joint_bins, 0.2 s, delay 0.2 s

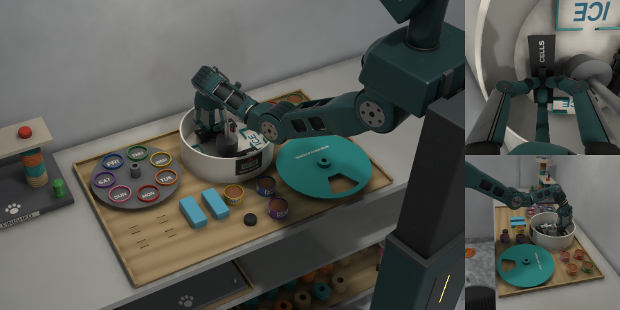R joints -8 47 51 -34 -72 -127, 666 14 62, 2 -5 -100, -73 68 -5, 10, tips 0 -14 151, 12 7 151, -11 6 150. Torso joints 637. Base. Camera -566 960 1333, 57 -48 -67, -64 -77 0

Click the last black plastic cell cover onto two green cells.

128 125 140 129 121 123 22 128 125 128 131 130 128 125 129 128 128 128 128 128
